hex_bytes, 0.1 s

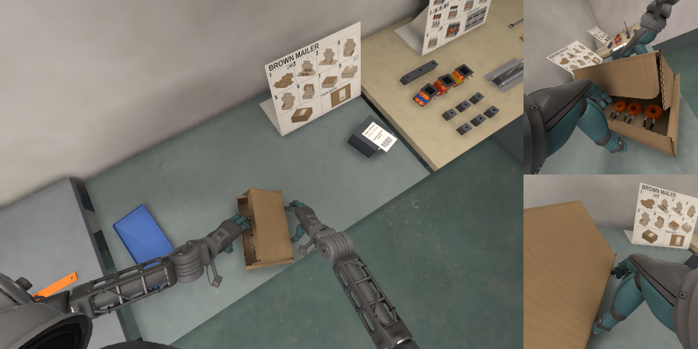R 100 882 163, -37 93 -4, -12 0 99, 96, tips 16 -10 123, 22 104 125, 4 105 125, -13 105 122. L -73 851 113, 21 98 5, -57 16 -81, 82, tips 15 1 124, 22 -97 125, 4 -94 125, -13 -95 121. Base. Head 26 69. Camera 1737, 0 93 36, 100 0 0

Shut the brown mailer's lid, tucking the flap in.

80080080080080080000080681B80180080080080080080080080080077D87D78D77C78E81A23B800800800800800800800800800800800800800800800800800
